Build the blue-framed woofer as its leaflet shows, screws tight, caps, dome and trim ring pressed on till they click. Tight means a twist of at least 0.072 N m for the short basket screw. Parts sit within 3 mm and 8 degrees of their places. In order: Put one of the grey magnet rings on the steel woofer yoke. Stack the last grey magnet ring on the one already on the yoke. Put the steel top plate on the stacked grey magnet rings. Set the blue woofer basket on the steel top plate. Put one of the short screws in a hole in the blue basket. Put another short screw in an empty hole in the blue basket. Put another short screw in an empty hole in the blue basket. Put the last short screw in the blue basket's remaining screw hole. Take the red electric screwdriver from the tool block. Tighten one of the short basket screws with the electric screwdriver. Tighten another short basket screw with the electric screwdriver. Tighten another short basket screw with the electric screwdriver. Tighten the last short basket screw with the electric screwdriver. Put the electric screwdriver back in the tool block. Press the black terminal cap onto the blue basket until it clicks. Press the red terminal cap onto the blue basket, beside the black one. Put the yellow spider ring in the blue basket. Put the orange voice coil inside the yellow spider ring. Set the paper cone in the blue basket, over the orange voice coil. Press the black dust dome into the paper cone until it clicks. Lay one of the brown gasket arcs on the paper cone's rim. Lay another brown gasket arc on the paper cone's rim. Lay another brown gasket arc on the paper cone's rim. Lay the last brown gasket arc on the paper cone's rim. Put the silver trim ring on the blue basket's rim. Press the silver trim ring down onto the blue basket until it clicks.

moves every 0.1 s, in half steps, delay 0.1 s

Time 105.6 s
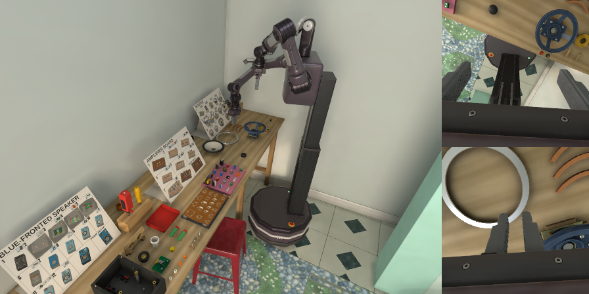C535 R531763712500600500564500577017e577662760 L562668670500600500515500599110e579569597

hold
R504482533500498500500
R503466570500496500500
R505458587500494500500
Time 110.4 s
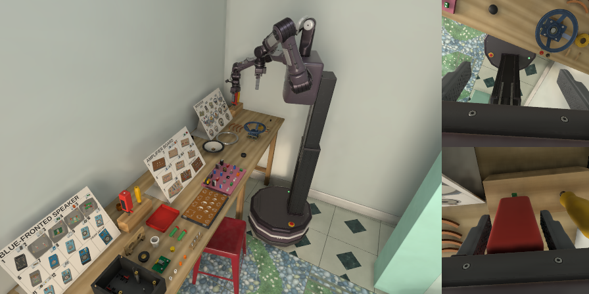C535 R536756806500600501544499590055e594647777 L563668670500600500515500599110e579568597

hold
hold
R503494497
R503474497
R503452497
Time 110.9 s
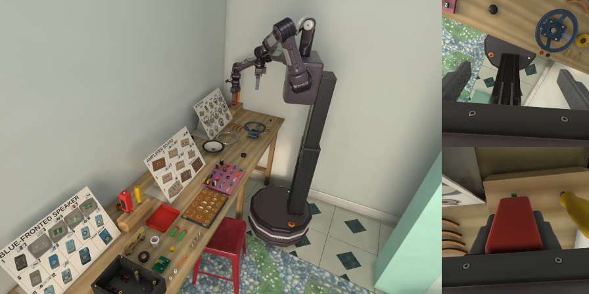C535 R536756806500600501544499590042e594647777 L563668670500600500515500599110e579568597

R503438497
R503436497
R502438496
R502440493500498500500
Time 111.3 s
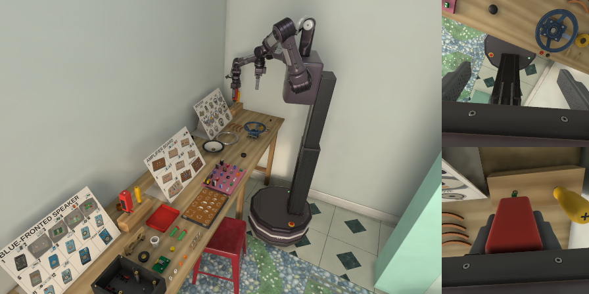C535 R536745806500600501544499590042e599642780 L563668670500600500515500599110e579568597

R509434477500488500500
R518428456500478500500
R529442429500472500500
R537462407500468500500
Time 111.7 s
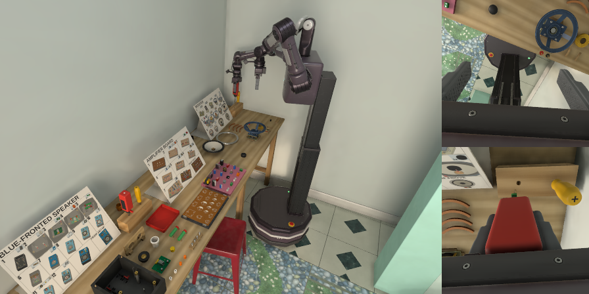C535 R537731802499600501536499593042e606636783 L562668670500600500515500599110e579568597

R541482396499468498500
R540492394499468498500e525494505 Le498502507
R538496396499468498500
R540498397499468498500
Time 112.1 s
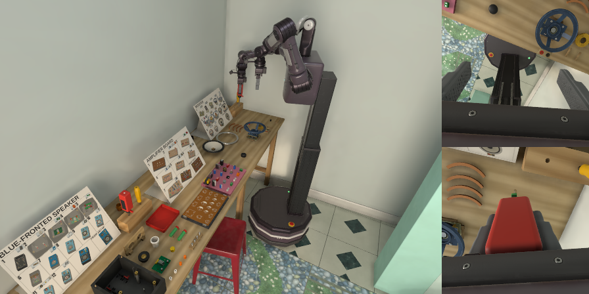C535 R546726781499600502512499599042e616634786 L563668670500600500515500599110e579568597

R541500396499468498500
R543498395497470500500
R544496396498470501500
R544496396500468500500
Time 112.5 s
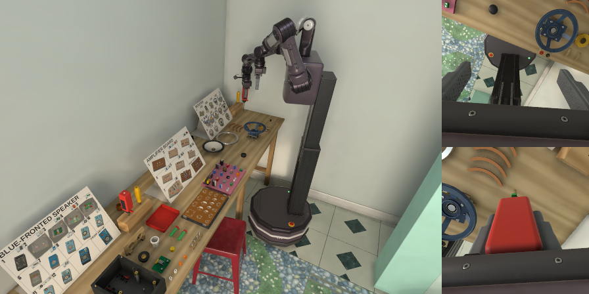C535 R554726758500600501488499599042e618635786 L563668670500600500515500599110e579568597

R544498396499468498500e466494494 Le498502504
R544502399499468498500e460492492
R542514403500468500500
R538532411500470500500
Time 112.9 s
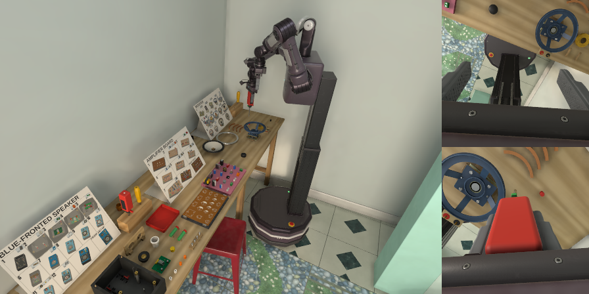C535 R564727736499600500464499593042e612634785 L563668670500600500515500599110e579569597

R527558439499472498500
R516574466499478498500
R508550488500488500500
hold
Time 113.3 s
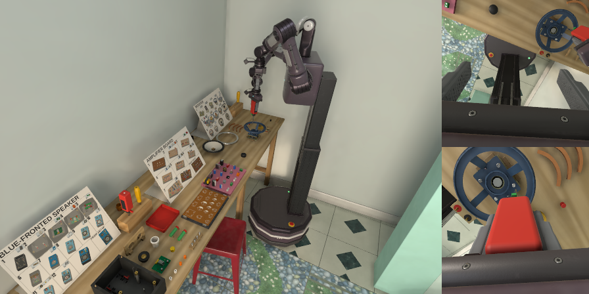C535 R570739722500600500446500584042e600639781 L563668670500600500515500599110e579569597

R502496499
hold
R500496497500500500500
hold
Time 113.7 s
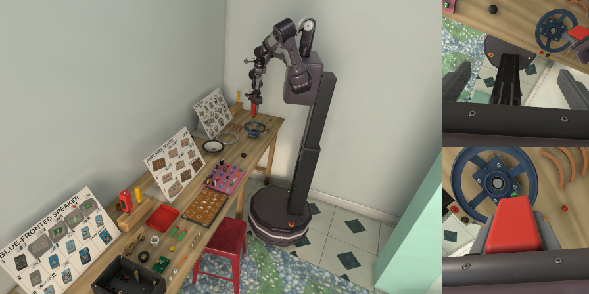C535 R570741722500600500444500583042e600640781 L563668670500600500515500599110e579569597

R500504497
R502514499
R502518499
R503516497498500501500
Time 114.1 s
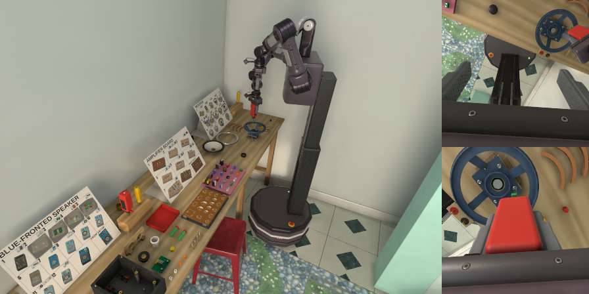C535 R570743722500600500444500583042e599641781 L563668670500600500515500599110e579569597

R502514496
R500514497
R500516497e491502495
hold
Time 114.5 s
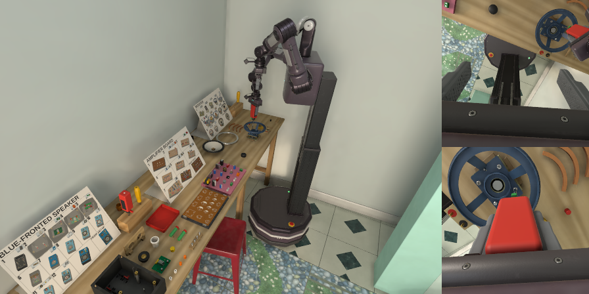C535 R570746722500600500444500583042e599642780 L563668670500600500515500599110e579569597

hold
hold
hold
R502516499
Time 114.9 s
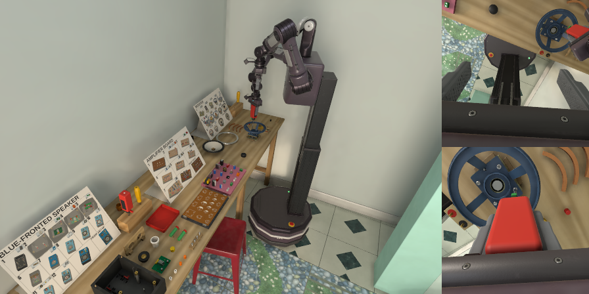C535 R570746722501600500444500583042e598641780 L563668670500600500515500599110e579569597

R502516499
hold
R502516499
R502516499
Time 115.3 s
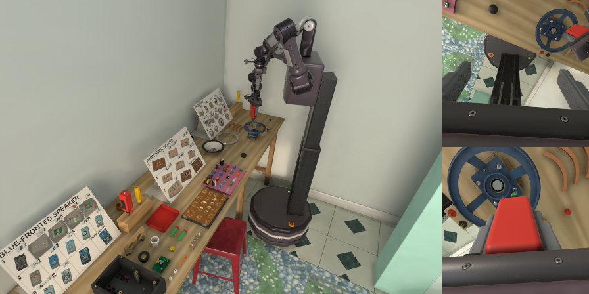C535 R570746722500600500444500583042e598641780 L563668670500600500515500599110e579569597

hold
R502516499
hold
R502516499
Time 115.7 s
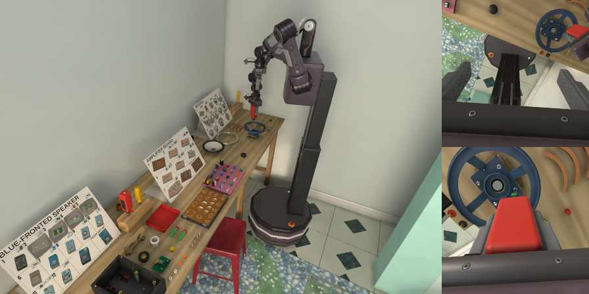C535 R570746722500600500444500583042e598641780 L563668670500600500515500599110e579569597

hold
R502516499
R502516499
R502516499
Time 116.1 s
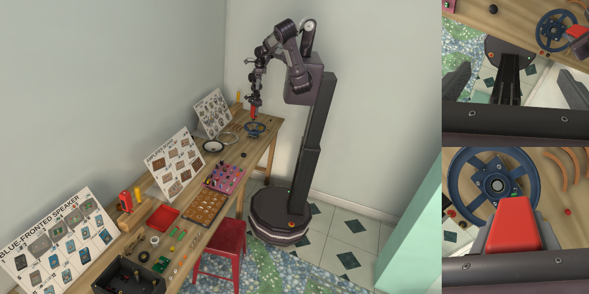C535 R570746722500600500444500583042e598641780 L563668670500600500515500599110e579569597

hold
R502516499
hold
R502516499
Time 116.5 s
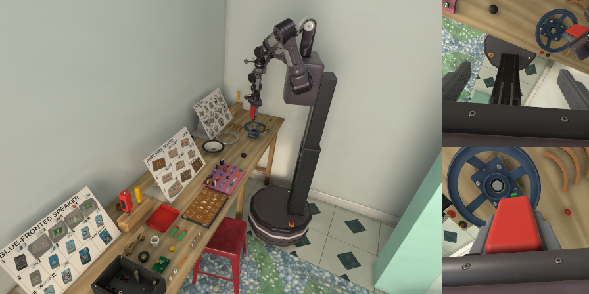C535 R570746722500600500444500583042e598641780 L563668670500600500515500599110e579569597

hold
hold
hold
hold
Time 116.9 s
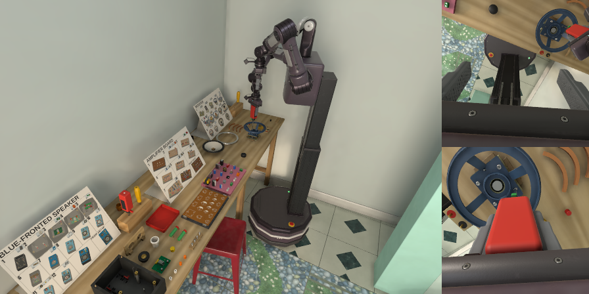C535 R570747722500600500444500583042e598641780 L563668670500600500515500599110e579569597

hold
hold
hold
hold
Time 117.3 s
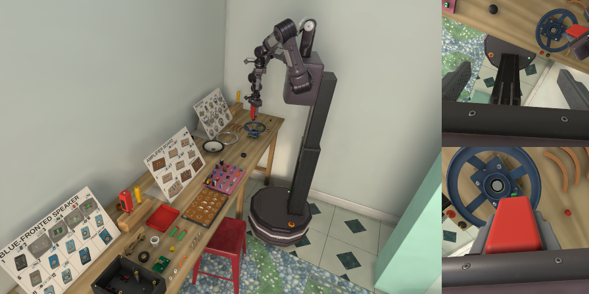C535 R570747722501600500443500582042e598641780 L563668670500600500515500599110e579569597

hold
hold
hold
hold
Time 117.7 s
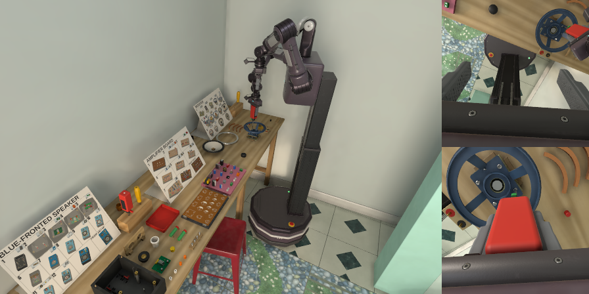C535 R570747722500600500442500582042e598641780 L563668670500600500515500599110e579569597

hold
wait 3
R502504499500496500500
R502496496500488500500
R502486496500490500500
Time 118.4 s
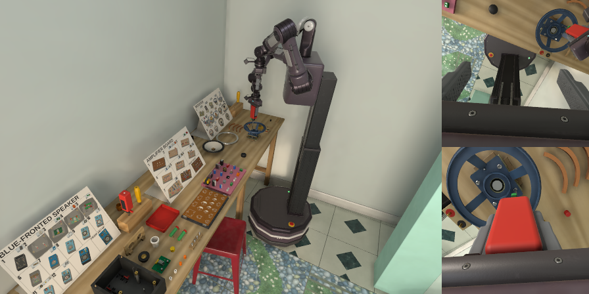C535 R570747722501600500441500581042e598641780 L563668670500600500515500599110e579569597

R502472496501494502500
R501456492501488502500
R497448484500476500500
R489454471500470500500
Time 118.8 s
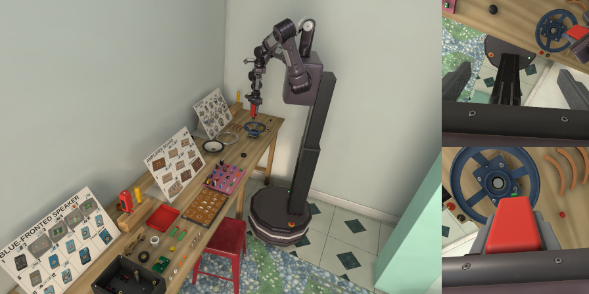C535 R569742722500600500435500576042e598639780 L563668670500600500515500599110e579569597

R482468460500470500500
R479482453500470500500
R476498452500470500500
R483524464500470500500e453504471
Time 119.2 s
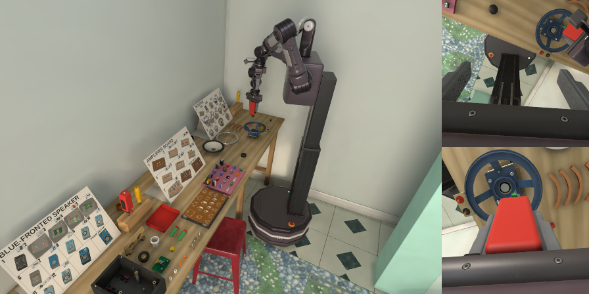C535 R566735714500600500419500559042e591637776 L563668670500600500515500599110e579569597

R493542479500476500500
R501530492500486503500
hold
R503496500500500500500
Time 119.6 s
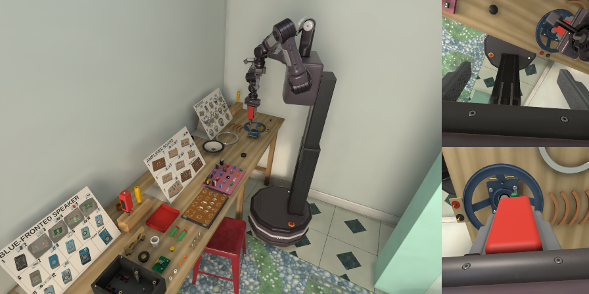C535 R563741709500600500410500544042e583639771 L562668670500600500515500599110e579569597

R502496499
hold
hold
hold
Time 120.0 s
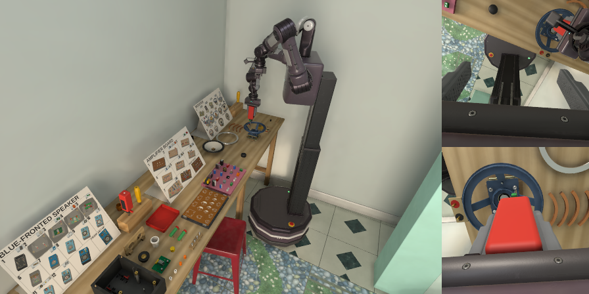C535 R563741709500600500410500544042e583639771 L563668670500600500515500599110e579569597

hold
R503498497
hold
hold
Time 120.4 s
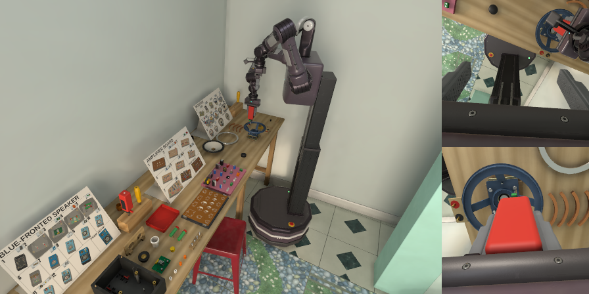C535 R563741709500600500410500544042e583639771 L563668670500600500515500599110e579569597

hold
R502508499
R503518500
R504518499
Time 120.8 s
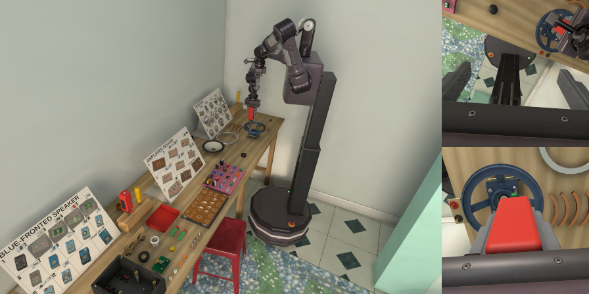C535 R563743709500600500410500544042e583639771 L563668670500600500515500599110e579569597

R503514497
R502514499
R502514499
R502516499
